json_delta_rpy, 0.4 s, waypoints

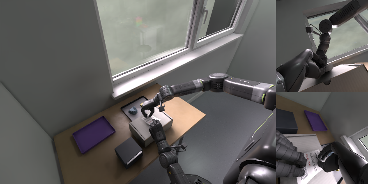R 535 32 103, 0 0 -100, 78 63 0, 6, tips 15 36 124, 24 57 125, 6 57 125, -10 40 66, -22 39 59. L 454 40 116, 78 -47 -42, -47 1 -88, 0, tips 15 -39 124, 23 -50 125, 6 -51 125, -10 -42 56, -22 -42 51. Base. Camera 124 411 774, 62 -46 -64, -63 -78 -5

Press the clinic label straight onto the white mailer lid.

{"right": {"position": {"x": -0.4, "y": 2.6, "z": -8.5}, "rotation": {"roll": 0.1, "pitch": -0.1, "yaw": 0.0}, "grip": 0.05, "thumb": {"thumb_x": 0.4, "thumb_y": 2.3, "thumb_z": -0.5}, "index": {"index_x": -0.2, "index_y": -1.2, "index_z": -0.3}, "middle": {"middle_x": 0.0, "middle_y": -0.7, "middle_z": -0.2}, "ring": {"ring_x": 0.0, "ring_y": 0.0, "ring_z": 0.2}, "little": {"little_x": 0.6, "little_y": -0.7, "little_z": 0.5}}, "left": {"position": {"x": -0.4, "y": -0.3, "z": 0.3}, "thumb": {"thumb_x": 0.0, "thumb_y": 1.2, "thumb_z": 0.0}, "index": {"index_x": 0.1, "index_y": -0.7, "index_z": 0.0}, "middle": {"middle_x": 0.2, "middle_y": -1.5, "middle_z": 0.0}, "ring": {"ring_x": 0.0, "ring_y": -0.4, "ring_z": 0.1}, "little": {"little_x": 0.5, "little_y": 0.4, "little_z": 0.2}}, "base": {"forward": -0.1, "left": 0.0, "turn_left": 0.0}}
